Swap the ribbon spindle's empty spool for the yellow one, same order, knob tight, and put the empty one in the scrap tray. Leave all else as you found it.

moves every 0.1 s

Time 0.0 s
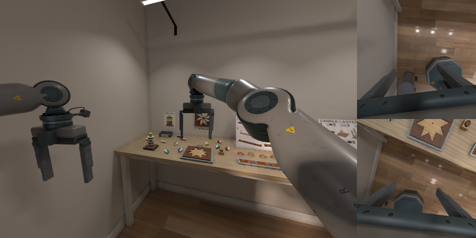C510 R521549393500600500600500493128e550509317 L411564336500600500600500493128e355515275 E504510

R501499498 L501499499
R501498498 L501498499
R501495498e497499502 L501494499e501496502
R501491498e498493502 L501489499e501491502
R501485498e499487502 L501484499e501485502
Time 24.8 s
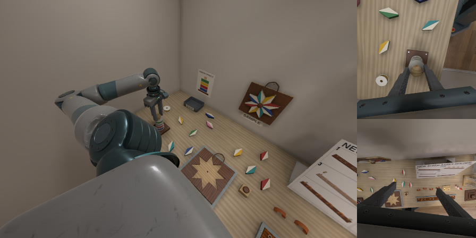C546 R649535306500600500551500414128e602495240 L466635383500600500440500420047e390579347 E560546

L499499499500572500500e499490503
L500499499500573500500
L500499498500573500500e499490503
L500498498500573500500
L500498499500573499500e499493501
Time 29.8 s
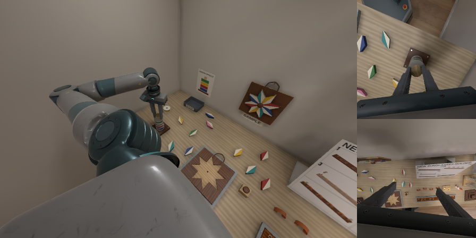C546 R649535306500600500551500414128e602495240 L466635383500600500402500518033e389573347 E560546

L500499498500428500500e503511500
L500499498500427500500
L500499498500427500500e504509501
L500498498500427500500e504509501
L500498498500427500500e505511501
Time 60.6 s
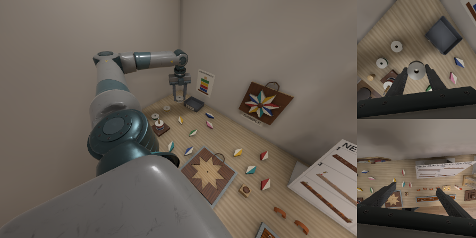C546 R649535306500600500551500414128e602495240 L502626419500600499599500511055e426553380 E560546

Re500506506 L545523544501541500500e563494524
L543527543501534500500e564496520
L541530542502529499500
L539529539502524499500
L534527534502520499500
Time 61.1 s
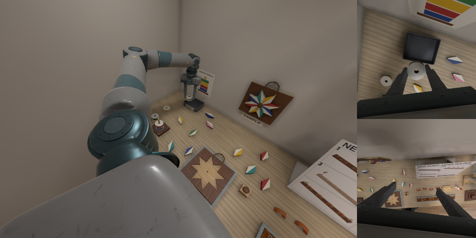C546 R648535306500600500551500414128e602495239 L519637435500600499593500464055e452552389 E560546

L527522527502516500500
L519516519502511500500
L511509511501507500500
L505504505
hold
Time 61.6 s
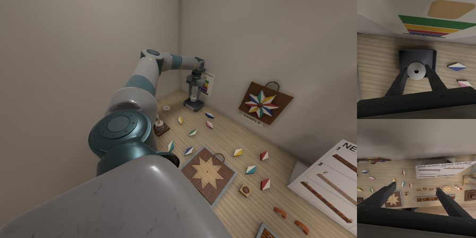C546 R648535306500600500551500414128e602494239 L528645445499600499584500446055e467555390 E560546

hold
hold
L499498499501500500500
hold
hold
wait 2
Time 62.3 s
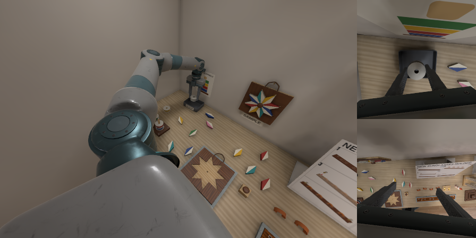C546 R648535306500600500551500414128e602495239 L529645445500600500584501446055e467555390 E560546

L500504498
L501510498
L503521498
L503529499
L503533499
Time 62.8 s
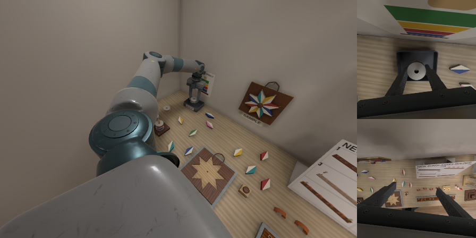C546 R648535306500600500551500414128e602495239 L529651445500600500584500446055e469557390 E560546

L501530499
L501523498
L499516498
hold
hold
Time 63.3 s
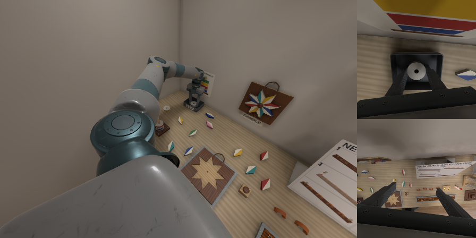C546 R648535306500600500551500414128e602494239 L530661445499600500584501446055e472562390 E560546

L500499499
hold
hold
hold
L499499498500500500511
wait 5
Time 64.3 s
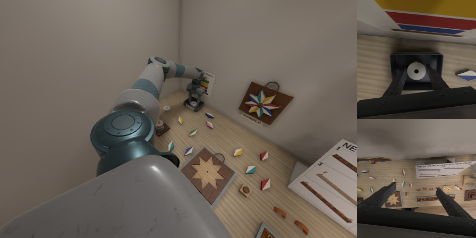C546 R648535306500600500551500414128e602495239 L530662445500600500584500446066e472562390 E560546

hold
L500498499
L500495499
L500489499
L500478498e500490501
L500465498e497482501
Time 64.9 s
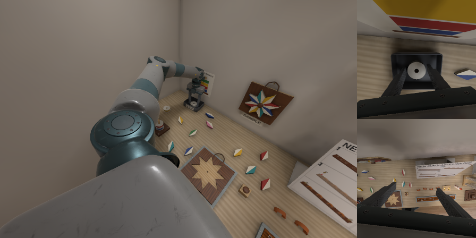C546 R648535306500600500551500414128e602494239 L530659445500600500584500446066e471561390 E560546

L495457497500492499500e488479501
L487456496500477500500e481483500
L477466493500459500500e473488499
L470480492500444500500e470492498
L465492491500435500500e468495497
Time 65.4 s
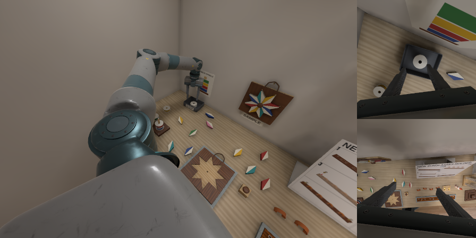C546 R648535306500600500551500414128e602495239 L524645444500600501598500481066e461554390 E560546

L464498490499431500500
L463500489499430500500
L463499490500429500500
L463499490500429500500
L463499490500429500500
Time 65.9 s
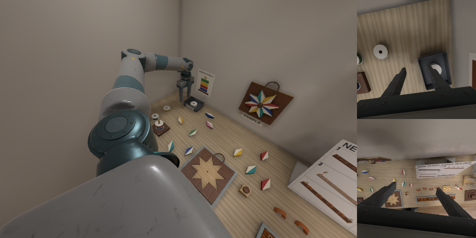C546 R648535306500600500551500414128e602495239 L509644440500600500567500574066e446553387 E560546

L462500489500429500500
L462500489500428500500
L461500489500428500500
L458502489500430500500
L455504488500436500514
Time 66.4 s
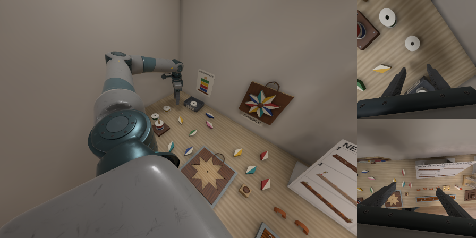C546 R648535306500600500551500414128e602495240 L493645437500600500470500595066e431554382 E560546

L453507488500453500500
L454510488500471500500
L463510490500487500500
L475507492
L487503495500499500500
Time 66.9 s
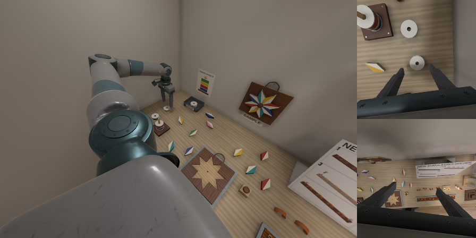C546 R649535306500600500551500414128e602495240 L476649433500600500432500573080e418554376 E560546

hold
hold
hold
L499499499
L499502499
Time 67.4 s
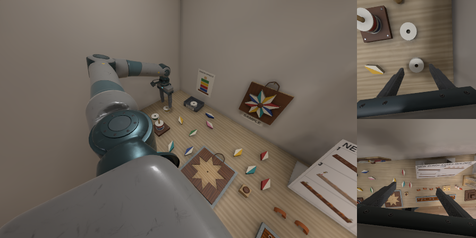C546 R649535306500600500551500414128e602495240 L475650432500600500432500573080e417554375 E560546

L499507499
L500515498
L500522498
L500525499
L500524499500500500497
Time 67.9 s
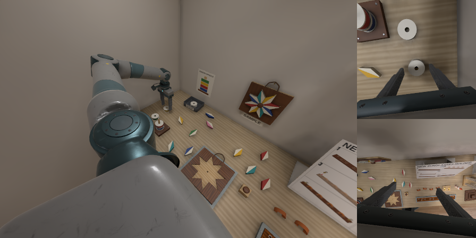C546 R649535306500600500551500414128e602495240 L475658432500600500432500573080e419555376 E560546

L499519499
L499513499501500500497
L499507499
L500502498501500500497
hold
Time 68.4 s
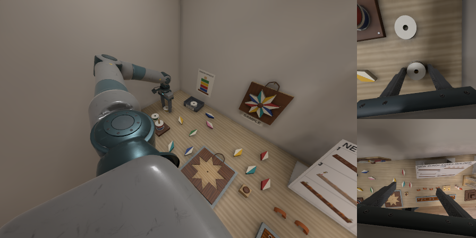C546 R649535306500600500551500414128e602495240 L474663432500600500432500573071e421556378 E560546

hold
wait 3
L499499499500500500497
hold
L499499499500500500497
L500498499
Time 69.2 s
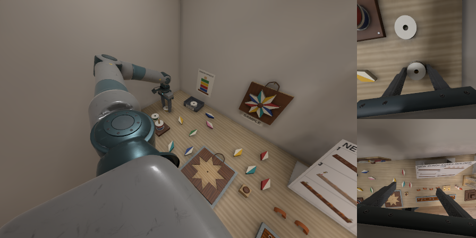C546 R649535306500600500551500414128e602495240 L474663432500600500432500573065e421556377 E560546

L500498499500500500497
hold
L500498499500500500497
hold
L500499498500500500497
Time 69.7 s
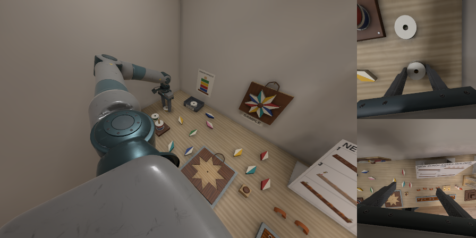C546 R649535306500600500551500414128e602495240 L474663432500600500432500573059e421556378 E560546

hold
L500499498500500500497
hold
L499498499500500499497
hold
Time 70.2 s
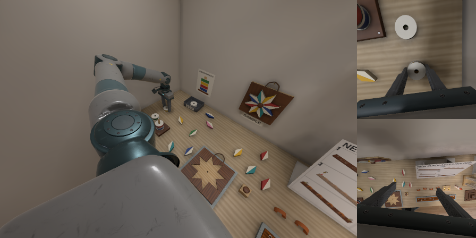C546 R649535306500600500551500414128e602495240 L475663432500600500432500573054e422556378 E560546

L499496499
L500491499500500500497
L500482498
L500470498
L499457496500501500500
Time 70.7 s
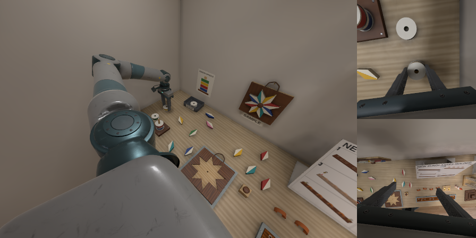C546 R649535306500600500551500414128e602495240 L474658432500600500432500573054e419555376 E560546

L498446492500503500500
L497442483500508500500
L494446469500515500500e473499481
L492455455500522500500e468500477
L490464445500527500500e466503474
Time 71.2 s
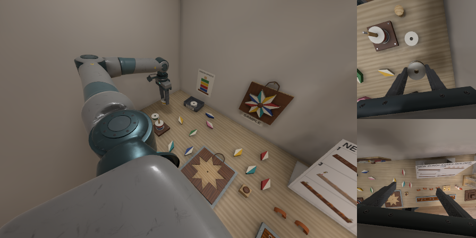C546 R649535306500600500551500414128e602495240 L473638426500600500440500580054e408553369 E560546

L489473439499528501500
L489479438499526501500
L490486439499521500500
L490494441499514500500e474501474
L491500445499508500500e478501477
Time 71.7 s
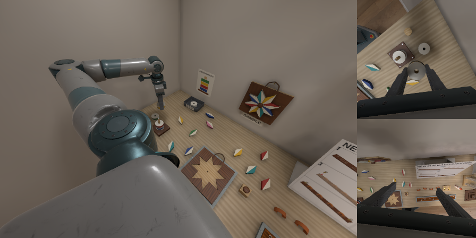C546 R649535306500600500551500414128e602495240 L469628400500600501474499596054e395553357 E560546

L492505449e482502480
L493505458
L495504468
L497502480
L498501489
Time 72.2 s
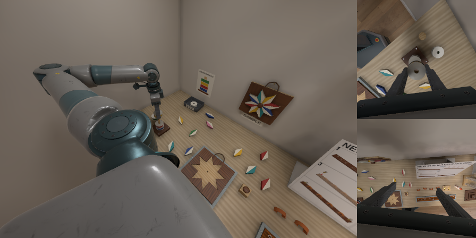C546 R649535306500600500551500414128e602495240 L467630384500600501477499597054e388554350 E560546

hold
L499499498499500500500
hold
hold
L500502498
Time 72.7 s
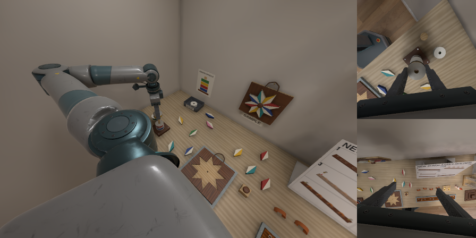C546 R649535306500600500551500414128e602495240 L466630383500600500477500597054e388554350 E560546

L500506498
L500510498
L500511499
L500511499
L500510499
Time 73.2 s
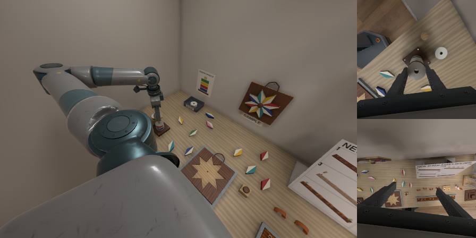C546 R649535306500600500551500414128e602495240 L466635383500600500477500597054e389553350 E560546

L500509499
L500508498
hold
L500502499
hold
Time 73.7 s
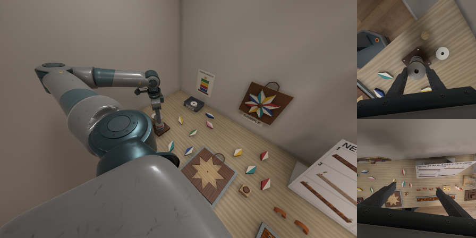C546 R649535306500600500551500414128e602495240 L467638383500600500477500597054e389553351 E560546

hold
hold
L499504498e501504501
L499510498
L500517499
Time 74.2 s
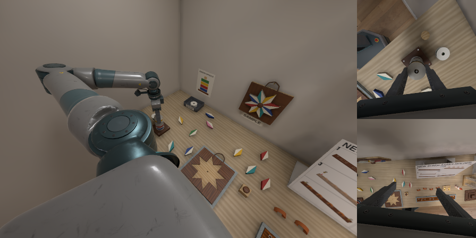C546 R649535306500600500551500414128e602495240 L466640383500600500477500597054e389554351 E560546

L500521499
L500520499
L500515499
hold
hold
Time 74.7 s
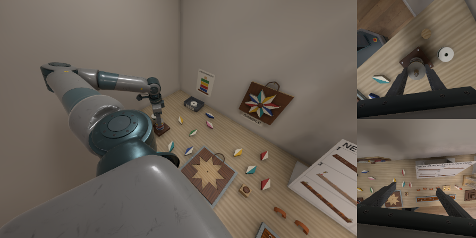C546 R649535306500600500551500414128e602495240 L467647383500600500477500597054e391554353 E560546

L499500498
hold
hold
hold
L500499499500500500516
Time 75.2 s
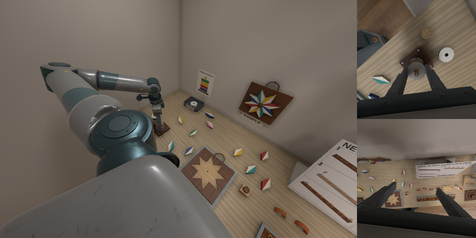C546 R649535306500600500551500414128e602495240 L466647383500600500477500597055e391554353 E560546

hold
hold
hold
L500496499
L500491499
L499481499
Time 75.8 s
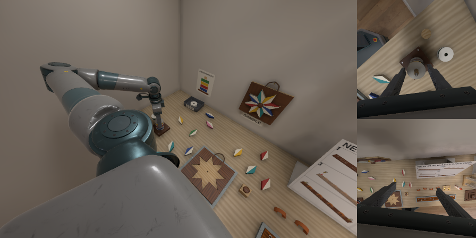C546 R649535306500600500551500414128e602495240 L467646383500600500477500597070e391554353 E560546

L499470498e495502494
L499459500500503500500e493501493
L498453504500508500500e494502494
L494459512500519500500
L489474522500534500500
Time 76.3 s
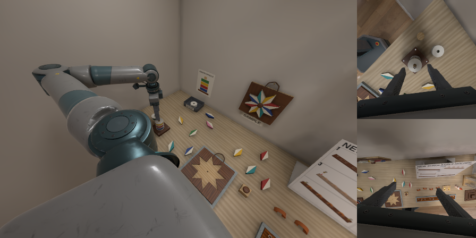C546 R649535306500600500551500414128e602495240 L465630385500600500489500599070e388554350 E560546

L485488531500547500500e503498503
L483496536500554500500e504499505
L482499538500556500500e505500506
L482501539501558500500e506498508
L482503539501559500500e508499509
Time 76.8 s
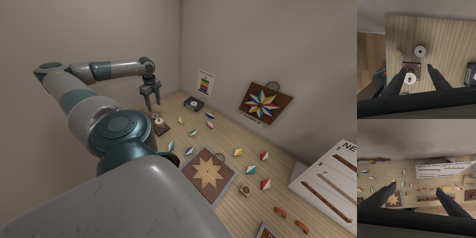C546 R649535306500600500551500414128e602495240 L458629401501600499563500578070e389553351 E560546

L484515534501552500510e508499510
L487533525501539500500e510502510
L492547515501524501500e510503511
L496550506
L498542501
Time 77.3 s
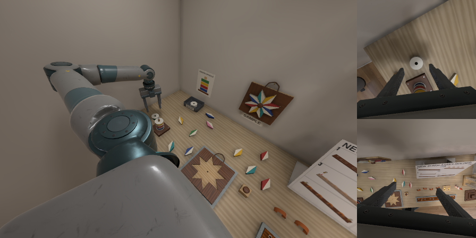C546 R649535306500600500551500414128e602495240 L454645410500600499591501542080e393554355 E560546

L499530498501501500500
L499517499
hold
hold
hold
hold
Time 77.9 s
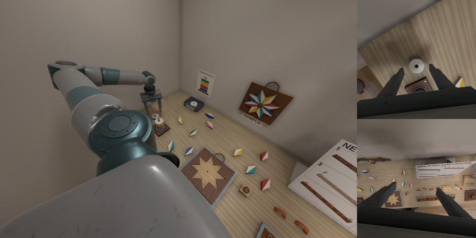C546 R649535306500600500551500414128e602495240 L454651410500600500591500542080e394554356 E560546

L500504498
L500511499
L500521499
L500528499500500500497e509504509
L500527499
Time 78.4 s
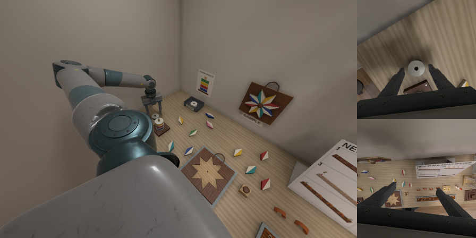C546 R649535306500600500551500414128e602495240 L454659410500600500591500542077e396554358 E560546

L499520499500500500497
L500510499
L500504498501500500496
hold
hold
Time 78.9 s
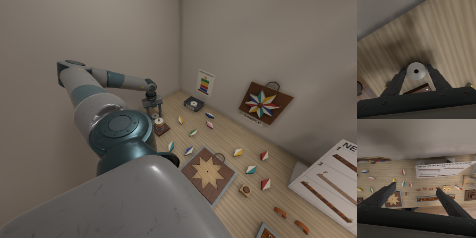C546 R649535306500600500551500414128e602495240 L454663410500600500591500542070e397555360 E560546

hold
L499498499500500499497
hold
L500498499500500500497
hold
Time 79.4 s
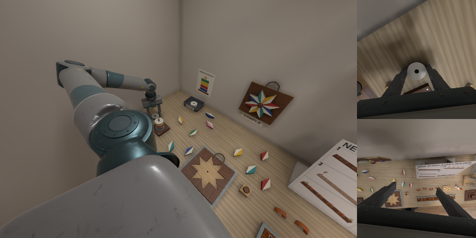C546 R649535306500600500551500414128e602495240 L454662410500600500591500542064e397555360 E560546

L500499499500500500497
hold
L499499499500500500497
hold
L500498499500500500497
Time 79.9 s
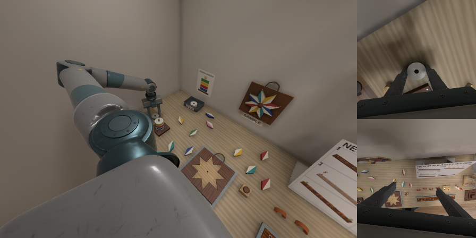C546 R649535306500600500551500414128e602495240 L454663410500600500591500542056e397555360 E560546

hold
L500499499500500500497
hold
L500498499
L500494499500500500497
L500487499
L499476498500500500497
